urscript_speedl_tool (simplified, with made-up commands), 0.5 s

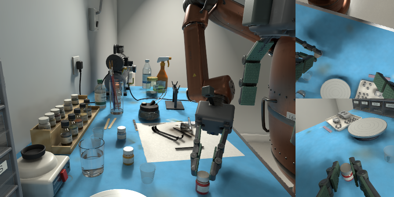R 134 271 411, -34 50 -80, -92 0 39, 26. L 177 106 283, 0 100 0, -3 0 -100, 138. Camera 327, 1 27 96, 100 -3 0

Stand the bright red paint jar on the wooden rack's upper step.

right: speedl(in_tool([0.030, 0.001, -0.019, 0.00, 0.00, 0.00]), a=5)
right: rq_move(225)
left: speedl(in_tool([0.000, 0.000, 0.000, 0.00, 0.00, 0.00]), a=5)
left: rq_move(0)
